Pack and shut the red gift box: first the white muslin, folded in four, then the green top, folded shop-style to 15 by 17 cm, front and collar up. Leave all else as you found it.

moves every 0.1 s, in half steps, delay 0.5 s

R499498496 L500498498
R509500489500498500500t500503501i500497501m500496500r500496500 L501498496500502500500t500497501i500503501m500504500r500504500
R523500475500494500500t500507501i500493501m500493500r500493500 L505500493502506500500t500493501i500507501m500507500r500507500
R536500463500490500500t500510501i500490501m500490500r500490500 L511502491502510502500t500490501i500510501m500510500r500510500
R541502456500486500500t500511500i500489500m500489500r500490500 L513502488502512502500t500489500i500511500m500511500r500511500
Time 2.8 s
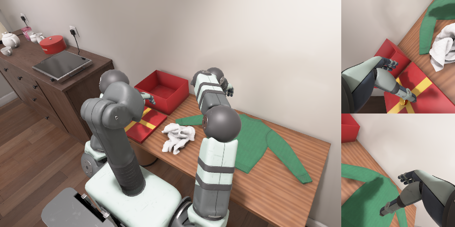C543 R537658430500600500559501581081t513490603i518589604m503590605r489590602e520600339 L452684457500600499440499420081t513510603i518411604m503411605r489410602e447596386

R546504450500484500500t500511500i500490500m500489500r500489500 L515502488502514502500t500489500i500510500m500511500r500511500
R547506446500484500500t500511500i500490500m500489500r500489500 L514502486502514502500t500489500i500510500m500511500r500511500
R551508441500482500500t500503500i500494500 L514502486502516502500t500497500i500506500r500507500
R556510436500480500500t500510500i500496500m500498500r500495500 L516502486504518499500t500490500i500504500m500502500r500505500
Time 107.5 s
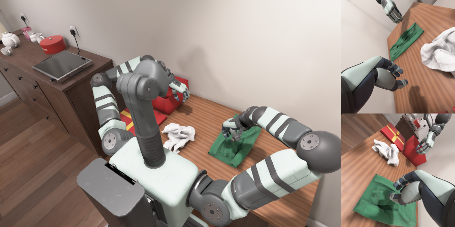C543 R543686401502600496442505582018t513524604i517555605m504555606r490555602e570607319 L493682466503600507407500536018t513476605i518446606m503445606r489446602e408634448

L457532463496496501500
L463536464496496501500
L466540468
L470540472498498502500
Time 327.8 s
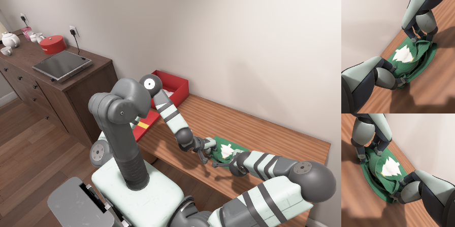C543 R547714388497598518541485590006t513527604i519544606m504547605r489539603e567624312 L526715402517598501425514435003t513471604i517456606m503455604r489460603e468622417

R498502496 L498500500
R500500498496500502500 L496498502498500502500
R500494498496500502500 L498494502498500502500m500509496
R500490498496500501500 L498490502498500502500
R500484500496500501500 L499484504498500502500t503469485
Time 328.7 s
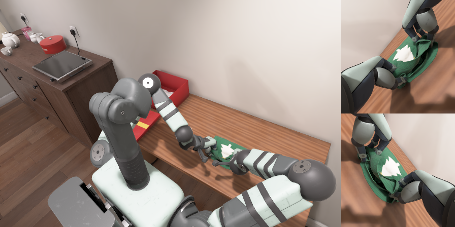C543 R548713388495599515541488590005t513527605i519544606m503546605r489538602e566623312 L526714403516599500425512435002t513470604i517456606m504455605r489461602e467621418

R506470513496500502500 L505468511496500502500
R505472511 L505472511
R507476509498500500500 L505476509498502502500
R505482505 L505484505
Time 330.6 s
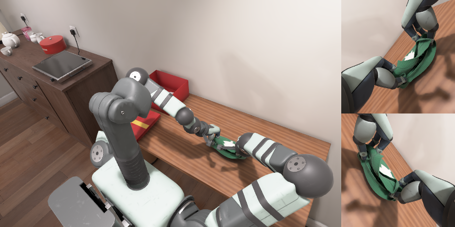C543 R551701393492599508541496591005t513527605i519544606m503545605r489538602e561614310 L529701408510599495424504435002t514470605i518456606m503455605r489461602e456615420

R513462521 L513462523
R511458521500502500500 L511458523500504500500e490498503
R505454522500504500500 L507454523e486496504
R501450522500504500500 L501450526500504500500e484492502
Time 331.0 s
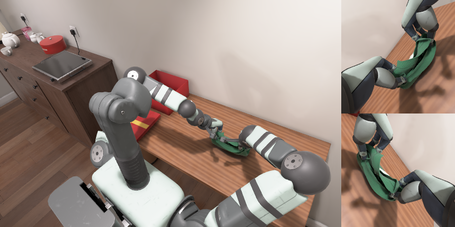C543 R555696397491599506541498591005t513527605i519544606m503545605r489538602e559613311 L532696412508599493424502435002t514470605i518456606m503455605r489461602e455615421

R497448525500504500500 L498448529500504500500
R495446525500506500500 L496448529500504500500
R493450527500506500500 L496450531500506500500
R493452527500506500500 L494452533500506500500
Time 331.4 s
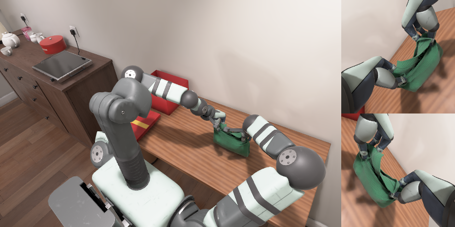C543 R558688403491599504541500591005t513527605i519544606m503545605r489538602e557611313 L536688418507599492423500436002t514470605i518456606m503455605r489461602e452613420

R492454529500506500500 L494456533500506500500
R488456530500506498500 L492458533500508500500
R486458530500508498500 L490458535502508500500
R484458532502508500500 L486458536502506500500
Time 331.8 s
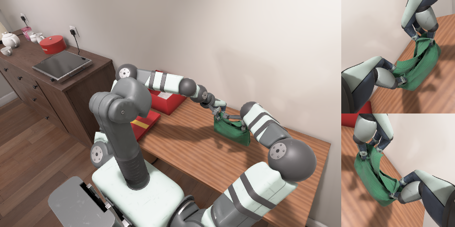C543 R558677408490599505544500590005t513527605i519544606m503545605r489538602e552607316 L537677424506599492421500439002t514470605i518456606m503455605r489461602e448611420

R484460532502506500500 L486460536500506500500
R482462533500506500500 L486462536500506500500
R480464533500506500500 L484466536500506500500
R480468531500506500500 L482470537500506500500
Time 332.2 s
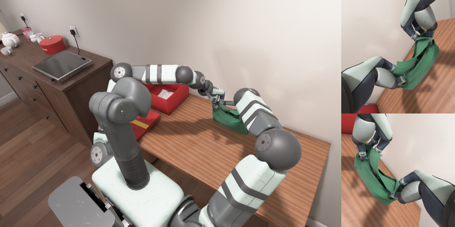C543 R557667415491599505548500587005t513527605i519544606m503545605r489538602e546604321 L536667432506599491418500443002t514470605i518456606m503455605r489461602e444609420

R481470529500506500500 L484470534500506500500
R481474527 L484474530500504500500
R483476524500504500500 L485476528502504500500
R483478522502504498500 L485478526502504500500
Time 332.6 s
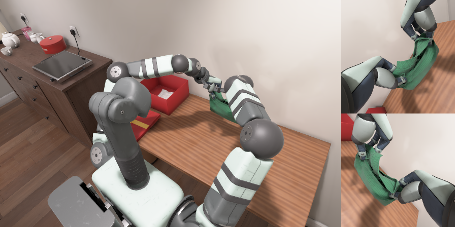C543 R553658422491599506553500585005t513527605i519544606m503545605r489538602e539602328 L533658440505599491415500447002t514470605i518456606m503455605r489461602e441608420

R484482520502504498500 L487482522500504500500
R486484518500504500500 L488484520
R491490511 L492490513500502500500
R496496502
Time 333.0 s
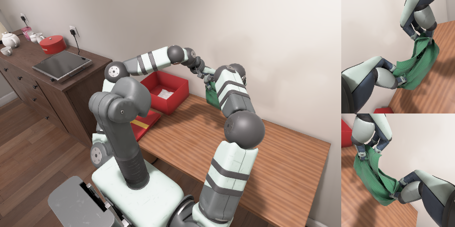C543 R549653429491599506556500583005t513527605i519544606m503545605r489538602e532602335 L530653448505599491413500450002t514470605i518456606m503455605r489461602e439607420

L499498496
hold
hold
hold
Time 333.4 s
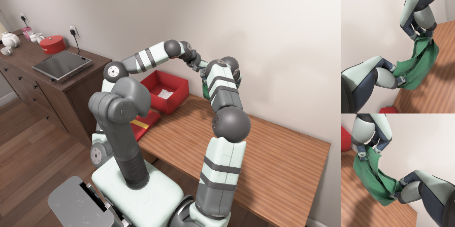C543 R545648435492599506559500581005t512527605i519544606m503545605r489538602e526603341 L527649454505599491412500453002t514470605i518456606m503455605r489461602e439607420

R499498496
R501498494 L501498496
hold
R501498494
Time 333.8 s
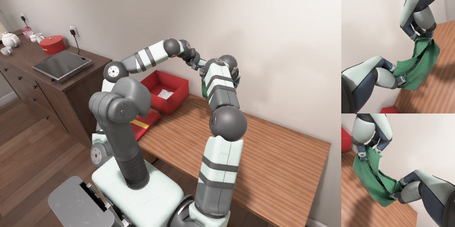C543 R545648436492599506559500581005t512527605i519544606m503545605r489538602e525604342 L526648455505599491412500453002t514470605i518456606m503455605r489461602e439607420

hold
hold
hold
hold
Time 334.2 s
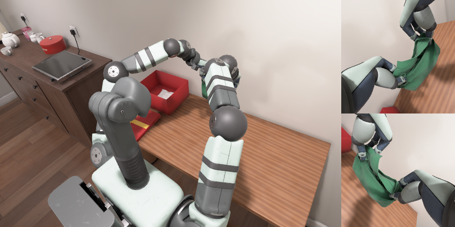C543 R545648436492599506559500581005t512527605i519544606m503545605r489538602e525604342 L526648455505599491412500453002t514470605i518456606m503455605r489461602e439607420

hold
hold
hold
hold
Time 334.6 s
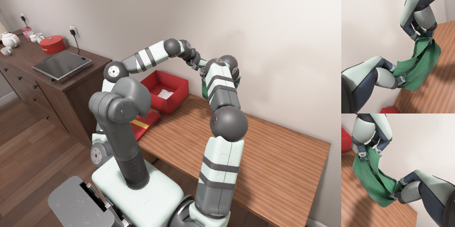C543 R545648435492599506559500581005t512527605i519544606m503545605r489538602e525603341 L527648455505599491412500453002t514470605i518456606m503455605r489461602e439607420

hold
hold
hold
hold
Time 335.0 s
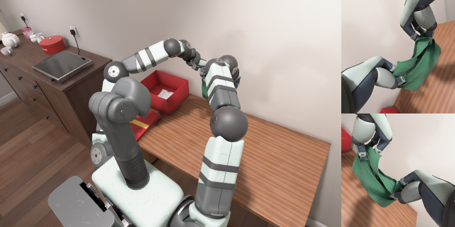C543 R545648435492599506559500581005t512527605i519544606m503545605r489538602e525603341 L527648455505599491412500453002t514470605i518456606m503455605r489461602e439607420

B501503501
B504512506
B509523511
L493502505 B513535517
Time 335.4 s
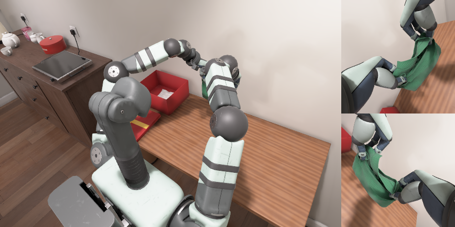C543 R545648435492599506559500581005t512527605i519544606m503545605r489538602e525603341 L527648455505599491412500453002t514470605i518456606m503455605r489461602e439607420

B516544521
B518551524
B520557527
B520560529
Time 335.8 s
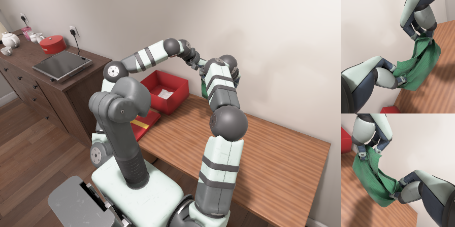C543 R544648436491599506558500581005t512527605i519544606m503545605r489538602e524603344 L526648456505599491412500453002t514470605i518456606m503455605r489461602e437607422

B520560529
B520559528
B519554526
B517548524
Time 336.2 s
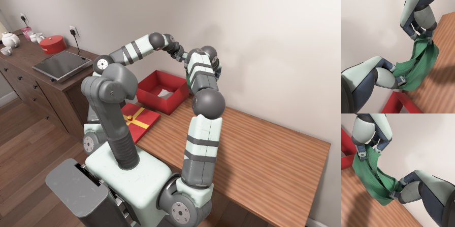C543 R527648460491599505553500585005t513527605i519544606m503545605r489538602e513604365 L507649478505599491415500447002t514470605i518456606m503455605r489461602e422607438

B514539519
B511530514
B507518509
B503507504
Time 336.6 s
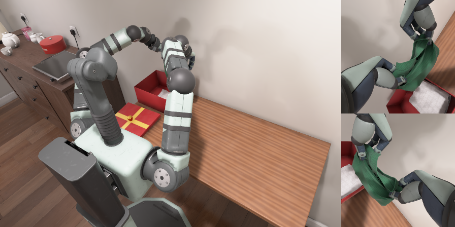C543 R501648490491599505546500589005t513527605i519544606m503545605r489538602e495603394 L479648506506599491420500440002t514470605i518456606m503455605r489461602e398607459

hold
hold
hold
hold
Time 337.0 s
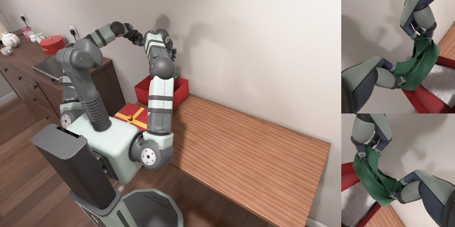C543 R481648510491600504540500591005t513527605i519544606m503545605r489538602e482603413 L459648525507599492424500436002t514470605i518456606m503455605r489461602e381607472

hold
hold
hold
hold
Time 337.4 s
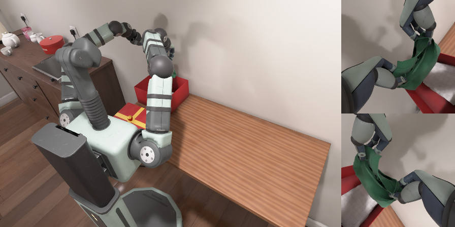C543 R480648511490599504540500592005t513527605i519544606m503545605r489538602e481603415 L458648525507599492424500435002t514470605i518456606m503455605r489461602e379607473

hold
R504508501 L504508503
R509516507 L509516507
R513524510 L513524510
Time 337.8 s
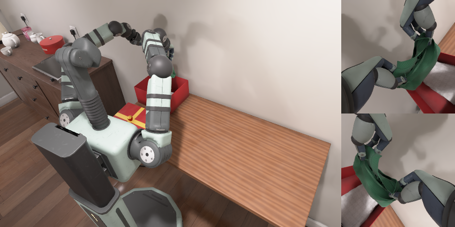C543 R479648511491599504540500592005t513527605i519544606m503545605r489538602e480603415 L457648526507599492424500435002t514470605i518456606m503455605r489461602e379607473

R516528512 L516526514
R518532512 L516532514
R518536512 L516534512
R516540512 L516538512
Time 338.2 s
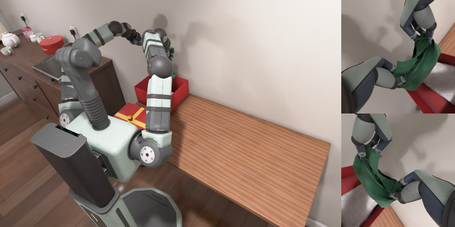C543 R479648511491599504540500592005t513527605i519544606m503545605r489538602e481604416 L457649526507599492424500435002t514470605i518456606m503455605r489461602e379607473

R516542512 L514542512
R513544508502502500500 L511544511
R511546507 L511546509502502498500
R509546505502500500500 L509546505
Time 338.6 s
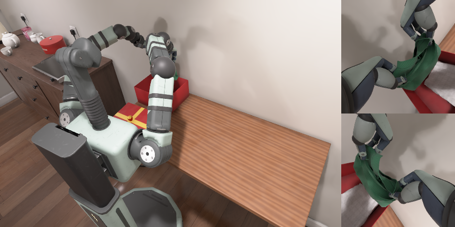C543 R483655515490599504540500592005t513527605i519544606m503545605r489538602e483607419 L460655530507599492424500435002t514470605i518456606m503455605r489461602e382610476

R507546505 L507546505502500498500
R506546503502500500500 L506544503
R506544501 L506542503502500498500
R506538499502500498500 L504538501504500498500
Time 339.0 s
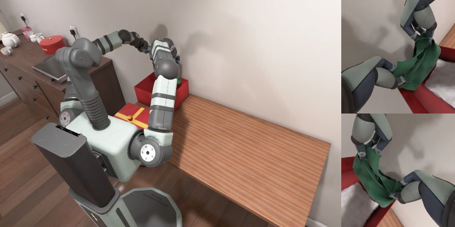C543 R486664518491599505540500591005t513527605i519544606m503545605r489538602e486611422 L464665533507599492424500435002t514470605i518456606m503455605r489461602e385615479

R504536499502500498500 L502534500
R502528500 L500528498
R502522498502500500500 L500524498
R499512496 L502512498
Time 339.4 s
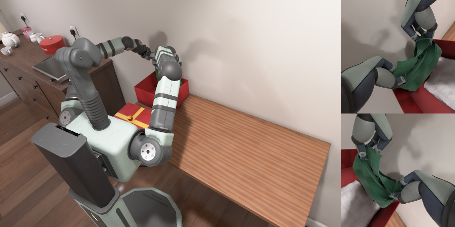C543 R488675520491599506541499591005t513527605i519544606m503545605r489538602e489615424 L465675535508599493424501435002t514470605i518456606m503455605r489461602e385619483

L501502496
R499498496 L499498496
hold
hold
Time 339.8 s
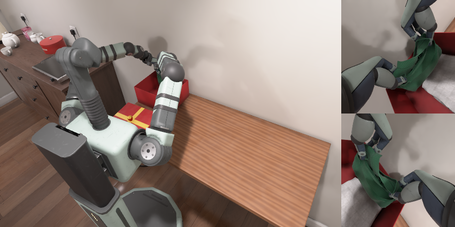C543 R488683521492599507541497591005t513527605i519544606m503545605r489538602e490617426 L466683536509599494424503435002t514470605i518456606m503455605r489461602e384623485

hold
hold
hold
R499504494 L497504494
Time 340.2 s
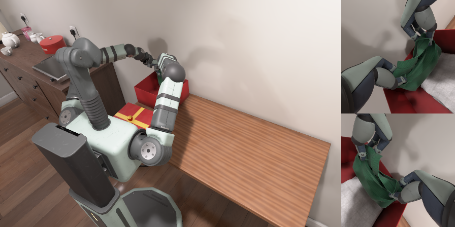C543 R488685520492599507541497591005t513527605i519544606m503545605r489538602e491618426 L466685536509599494424503435002t514470605i518456606m503455605r489461602e384623485

R497512492 L495510493
R495516491 L493514491
R493516489 L491516489
R492516485 L490518485e487514508
R490516483 L490516483
R487516479498500500500 L486516482
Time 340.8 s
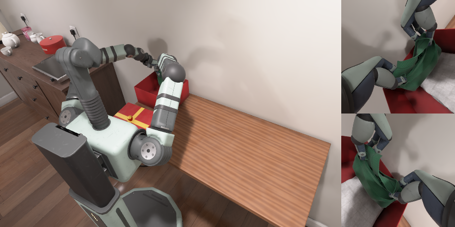C543 R488686520492599507541497591005t513527605i519544606m503545605r489538602e491618426 L466686535509599494424503436002t514470605i518456606m503455605r489461602e384624486

R485516476 L485516478498500502500
R483516474498500502500 L483516474
R483516474496500502500 L483516474498500502500
R483518476 L483518476499500504500
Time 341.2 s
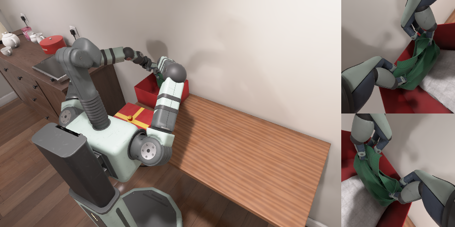C543 R486690518492599507541497591005t513527605i519544606m503545605r489538602e492618426 L464690533509599494424503435002t514470605i518456606m503455605r489461602e381625487

R485520476496498501500 L483520478497500504500
R487522477494498503500 L485520478497500504500
R487520479 L487520479497500504500
R488520481496500502500 L488520481
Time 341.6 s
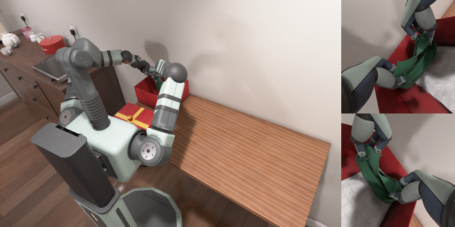C543 R483694513491599506541499591005t513527605i519544606m503545605r489538602e493617425 L460694528508599493424502435002t514470605i518456606m503455605r489461602e377626487

R490520481496500502500e507512507 L488520481496502502500
R490518483496500502500e507512507 L490518483497502504500
R492516487496500501500e503510506 L492516487
R495514489496498501500 L495514489498500502500
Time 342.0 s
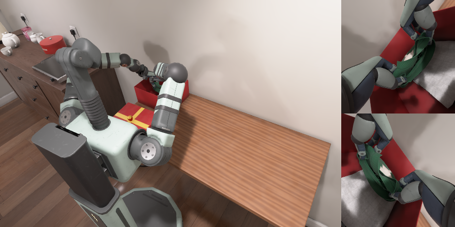C543 R479698509490599502540502592005t513527605i519544606m503545605r489538602e493617424 L457699524505599491424498435002t514470605i518456606m503455605r489461602e374626487

R495512489 L495512491498500502500
R497506492 L495506493
hold
hold
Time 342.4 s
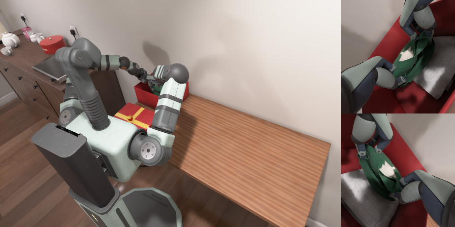C543 R477703505488599500540505591005t513527605i519544606m503545605r489538602e494618425 L455703520503599489423495436002t514470605i518456606m503455605r489461602e373627488

hold
hold
Rt503532485 Lt503469485
R499496496t502525490i497485493m501498498r500506501 Lt502477490i498514494m500504498r500495501
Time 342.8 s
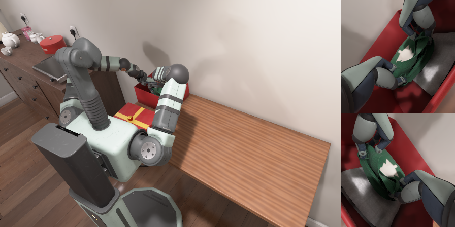C543 R476705504488599498539507592005t513527605i519544606m503545605r489538602e494619425 L453705519502599488423493436002t514470605i518456606m503455605r489461602e373628488

Rt500504498i499505500m501511501r498519502 L499496496t500499498i500494500m500489500r499483502
R498496496t499485500i499524501m501518501r498528501 Lt499518500i499479500m500482500r499472501
Rt499480500i498523500m500522500r500522500 L499496494t499523500i500476500m500478500
R497498494t499478500i498518498 L499496494t499522500i498481498r501487499
R499496494t500490500i499510498r502508498 L499496496t500510500i499489499m500491500r502492499
R499496494i499504499 L498496496i499496499
R497496494t500501500 L497496494
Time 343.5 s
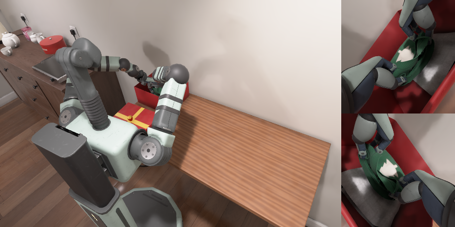C543 R476705504488599498540507592009t513528604i520547607m503551605r488549604e494619425 L453705519502599488423493436006t514470604i519453606m503450605r488452603e372627488

R498496496498502502500 Lt500499500
R498498496t500501500 L499496496
R499498496500500500500 L499496496
R499498496
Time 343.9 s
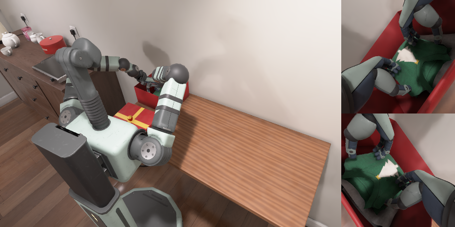C543 R475704503488599498539507592050t512507605i518569605m503570605r489568603e494619425 L453704518502599488423493436049t513492604i517431605m503431605r489432603e372627488

R499498496 L499498496
R499498496
hold
hold
